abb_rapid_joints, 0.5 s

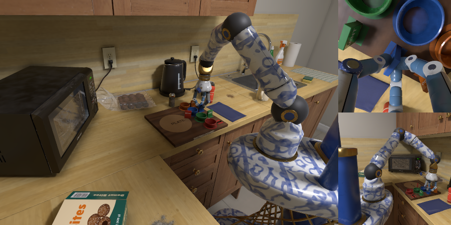R joints 16 40 -43 104 34 56 -32, 361 -325 45, -2 8 -100, 72 -69 -7, 4, tips 0 -13 146, 5 6 143, -6 6 143. Torso joints 584. Base. Camera 364 668 543, 15 -86 -49, -98 -20 4
MoveAbsJ [16.4,39.6,-43.2,103.7,34.5,55.6,-32.3], vmax, fine, tool0;
g_MoveTo 4.2;
Set_thumb [0.0,-13.3,145.6];
Set_index [5.3,6.4,143.2];
Set_middle [-5.9,6.4,143.0];
Set_torso [584.1];
Set_base [0.0,0.0,0.0];

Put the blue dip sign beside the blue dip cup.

MoveAbsJ [13.8,40.4,-44.2,103.9,33.0,54.4,-29.6], vmax, fine, tool0;
g_MoveTo 8.6;
Set_thumb [0.0,-15.7,146.0];
Set_index [6.6,7.5,143.4];
Set_middle [-8.6,7.8,143.3];
Set_base [-0.1,0.0,0.0];
